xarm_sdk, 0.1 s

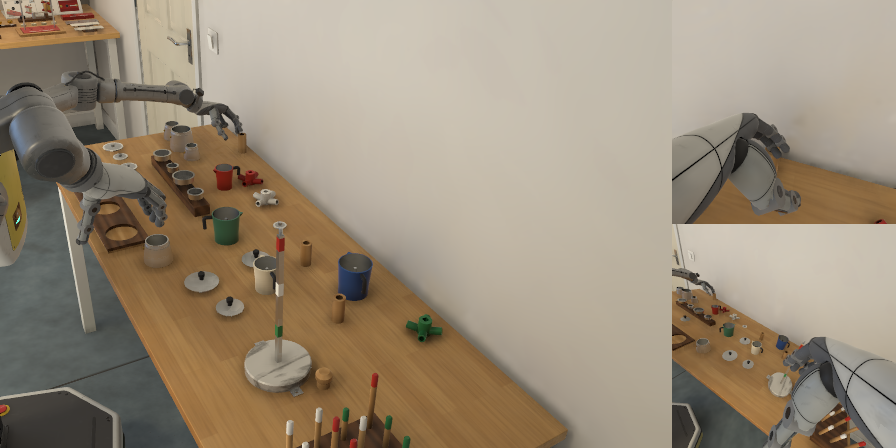R 363 -461 476, -11 24 -97, 90 43 0, 104, tips 9 -10 133, 25 112 135, 7 113 135, -11 113 131. L 717 723 102, 46 -45 -77, -70 -72 0, 57, tips 13 -14 134, 26 -87 136, 7 -87 135, -11 -43 72. Base. Camera 419 -1446 1059, 27 81 -52, 96 -28 6
right.set_servo_cartesian([362.7, -461.4, 476.0, 180.0, -15.2, 115.3])
right.set_gripper_position(850)
right.move_thumb(8.8, -10.0, 133.1)
right.move_index(24.9, 112.3, 134.9)
right.move_middle(6.5, 112.7, 135.3)
right.move_ring(-11.4, 113.1, 131.3)
left.set_servo_cartesian([717.1, 723.1, 102.4, 179.9, -40.0, -44.0])
left.set_gripper_position(464)
left.move_thumb(12.6, -14.0, 134.1)
left.move_index(25.6, -86.9, 135.5)
left.move_middle(7.3, -86.9, 135.1)
left.move_ring(-11.1, -43.4, 71.5)
base.move(0.0, 0.0, 0.0)

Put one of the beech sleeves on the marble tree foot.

right.set_servo_cartesian([362.9, -461.2, 476.0, 180.0, -15.3, 115.3])
left.set_servo_cartesian([718.1, 731.2, 104.9, 179.8, -40.0, -42.0])
left.set_gripper_position(467)
left.move_thumb(12.3, -14.3, 134.0)
left.move_index(25.6, -86.7, 135.5)
left.move_middle(6.9, -87.6, 135.2)
left.move_ring(-11.1, -43.3, 70.8)
